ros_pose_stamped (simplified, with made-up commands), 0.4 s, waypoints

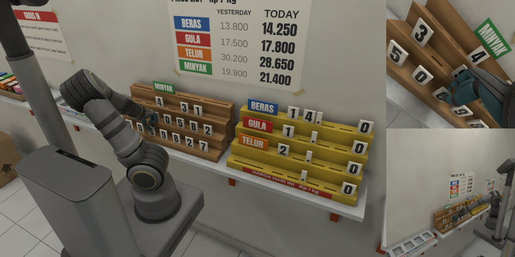R 369 264 922, 6 0 -100, 100 -6 6, 0, tips 13 29 104, 14 46 105, 5 36 62. Base. Camera -345 -439 1585, 68 46 -57, 51 -86 -9
pose: {position: {x: 0.3692, y: 0.2645, z: 0.9224}, orientation: {x: 0.729, y: 0.684, z: 0.022, w: 0.023}}
gripper: {position: 0.0000}
thumb: {thumb_x: 0.0127, thumb_y: 0.0294, thumb_z: 0.1043}
index: {index_x: 0.0137, index_y: 0.0461, index_z: 0.1052}
middle: {middle_x: 0.0055, middle_y: 0.0362, middle_z: 0.0625}
base: {forward: 0.0000, left: 0.0000, turn_left: 0.000}

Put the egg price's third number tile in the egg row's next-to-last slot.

pose: {position: {x: 0.3692, y: 0.2643, z: 0.9195}, orientation: {x: 0.729, y: 0.684, z: 0.023, w: 0.022}}
gripper: {position: 0.0002}
thumb: {thumb_x: 0.0126, thumb_y: 0.0310, thumb_z: 0.1035}
index: {index_x: 0.0137, index_y: 0.0437, index_z: 0.1046}
middle: {middle_x: 0.0055, middle_y: 0.0362, middle_z: 0.0615}
